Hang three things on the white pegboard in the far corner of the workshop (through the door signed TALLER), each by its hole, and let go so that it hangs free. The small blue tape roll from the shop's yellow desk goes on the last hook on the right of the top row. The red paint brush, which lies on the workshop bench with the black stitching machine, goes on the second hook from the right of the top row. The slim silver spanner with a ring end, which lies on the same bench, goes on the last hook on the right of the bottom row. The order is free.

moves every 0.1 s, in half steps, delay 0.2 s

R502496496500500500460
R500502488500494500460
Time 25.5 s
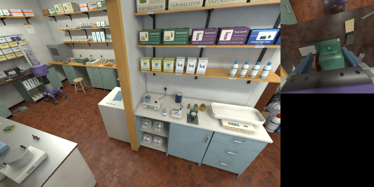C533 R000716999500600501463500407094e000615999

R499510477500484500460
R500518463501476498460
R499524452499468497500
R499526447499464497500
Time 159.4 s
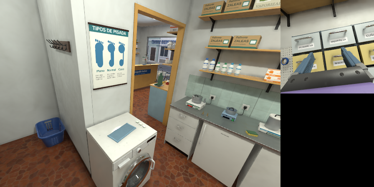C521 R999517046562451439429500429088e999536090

B493426500
B493426500
B493427500
B493428500
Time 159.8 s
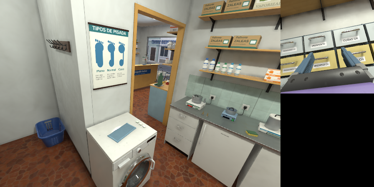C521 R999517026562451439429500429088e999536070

B493428500
B493430500
B493431501
B493434501
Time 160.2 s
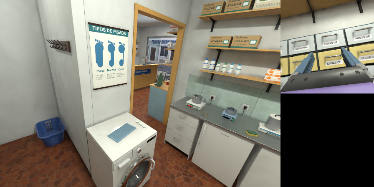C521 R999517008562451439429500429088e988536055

B493436500
B494439500
B494441500
B495445500
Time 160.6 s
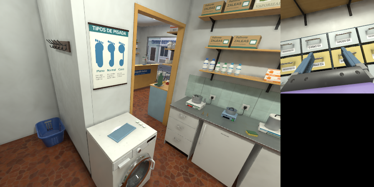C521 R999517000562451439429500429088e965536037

B495447500
B495451500
B495455500
B496458500
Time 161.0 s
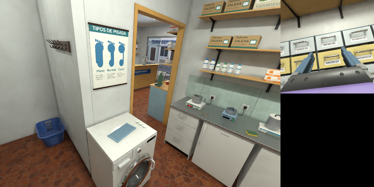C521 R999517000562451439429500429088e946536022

B496461500
B497465500
B497470500
B497474501
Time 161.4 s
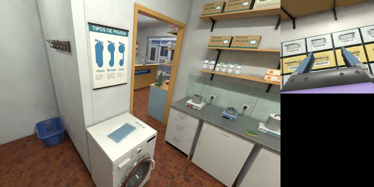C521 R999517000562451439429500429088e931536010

B498478501
B498482500
B499487500
B499492500
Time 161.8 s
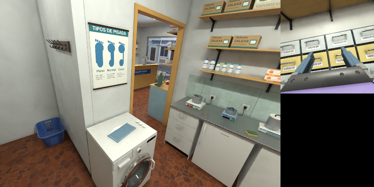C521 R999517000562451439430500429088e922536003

B500496500
hold
hold
hold
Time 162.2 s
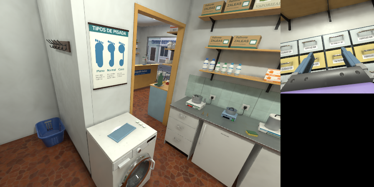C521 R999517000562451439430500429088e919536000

hold
hold
hold
R492518479508502505495
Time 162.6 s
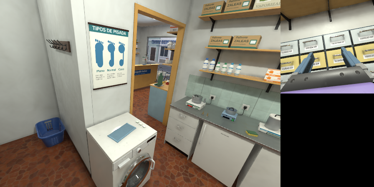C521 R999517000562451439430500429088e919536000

R493544458515504512500
R488566439520506518500
R484580428524508520495e494492459
R483586426527510521500e494492452
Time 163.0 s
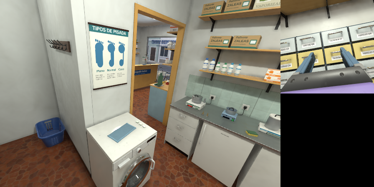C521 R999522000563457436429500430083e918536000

R482590429528508523495e497494453
R478592431528508523500e497498453
R477590432527508521495e500500451
R476592435527508521500e501502448
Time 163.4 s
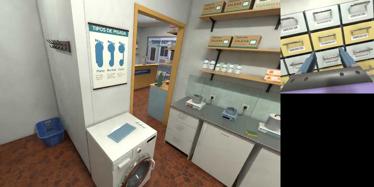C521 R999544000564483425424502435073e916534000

R475592438527508521495e502502447
R472590440526508519500e505506443
R470592441526508519495e502508442
R466596441526508519500e502512442
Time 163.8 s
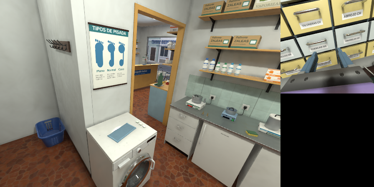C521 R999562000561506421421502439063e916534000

R465594444526506519495e503514440
R465594447526506519500e503516437
R465592447525508517500e505520436
R463592448525508517500e505524436
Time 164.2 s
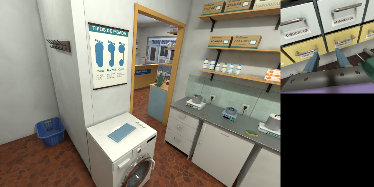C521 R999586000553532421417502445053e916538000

R462590450524506516500e502526435
R461590451524506516500e501530433
R462592450524506516500e503534432
R462592450523504514500e503536432
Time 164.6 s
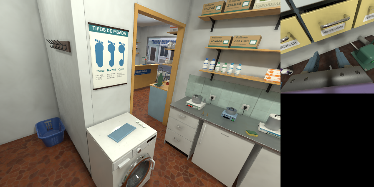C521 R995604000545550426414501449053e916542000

R462590450522504512500e503538432
R461586449522506512500e503542432
R463588448520506513500e504548434
R467588447519504512500e505550436
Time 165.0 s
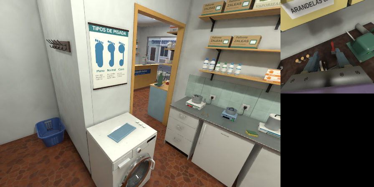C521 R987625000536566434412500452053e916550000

R469586446518502510500e505552436
R472584444517502508500e509556438
R478584438516504507500e514562439
R487582437513502506500e523564446
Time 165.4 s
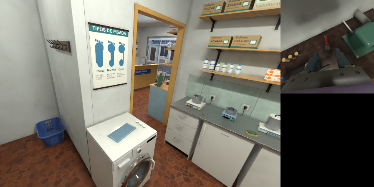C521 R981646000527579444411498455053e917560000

R494578438510500505500
R505576440508500505500
R516572443505500504500
R527572448
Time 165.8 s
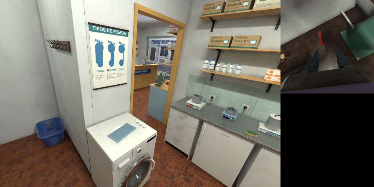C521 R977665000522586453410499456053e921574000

R533568454500500500500
R537564461
R542560465499498498500
R544560473
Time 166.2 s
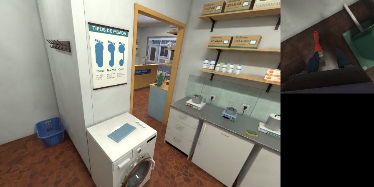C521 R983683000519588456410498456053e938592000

R546558476498498497500
R544554484497498495500
R541544486497496495500
R531532493
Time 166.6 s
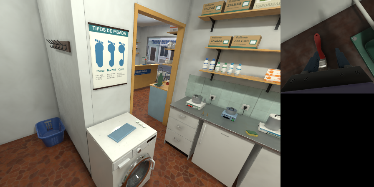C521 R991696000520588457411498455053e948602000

R520518497
R508506502
hold
hold
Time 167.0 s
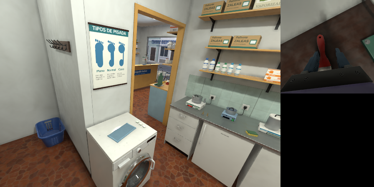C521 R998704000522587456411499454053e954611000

hold
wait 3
R499496503
hold
hold
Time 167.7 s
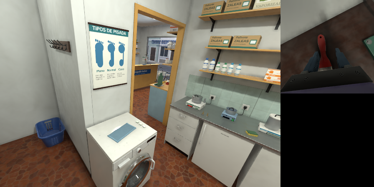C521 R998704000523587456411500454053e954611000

hold
R510508513
R522522524
R517530520
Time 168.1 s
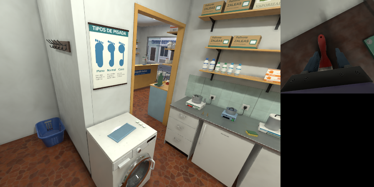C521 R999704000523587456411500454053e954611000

R504528507
R497522499
R497516499
hold
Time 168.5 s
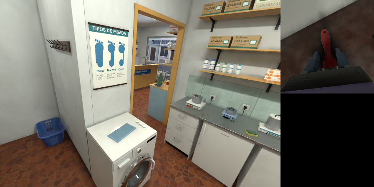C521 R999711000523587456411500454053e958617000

hold
R492502503
R489500505500498500460
R489500505500498500460
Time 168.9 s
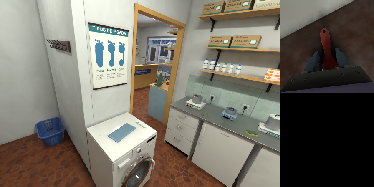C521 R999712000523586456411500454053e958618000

R492500503500500500460
R497500502500500500460
hold
hold
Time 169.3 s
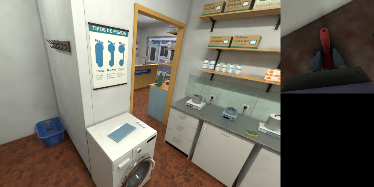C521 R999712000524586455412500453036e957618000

hold
R499492503
R498480501
R498456501
R497442502
R497456502
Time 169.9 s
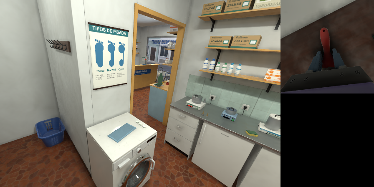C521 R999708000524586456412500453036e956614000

hold
hold
hold
R490470499
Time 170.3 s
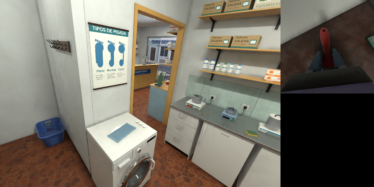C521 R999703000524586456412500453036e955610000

R482444497500498500500
R472418494500494500500
R469406491500494500500
R461404501500494500500
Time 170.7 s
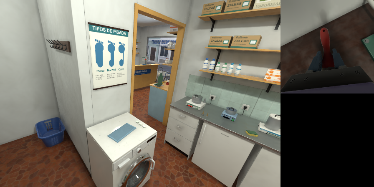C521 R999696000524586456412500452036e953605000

R454410517498494497500
R447420533496494493500
R442432547496494493500
R443438556495492491500
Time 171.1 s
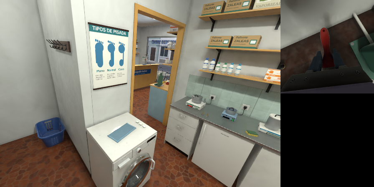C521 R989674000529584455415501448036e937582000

R445438560494492490500
R454440562493494488500
R465448562493496488500
R472450562492496486500
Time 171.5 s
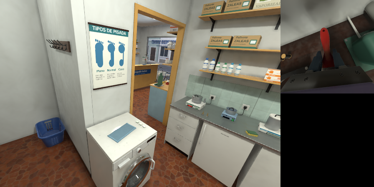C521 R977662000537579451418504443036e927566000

R477442569491496485500
R489436573490498487500
R516430575491498494500
R540434572493498497500
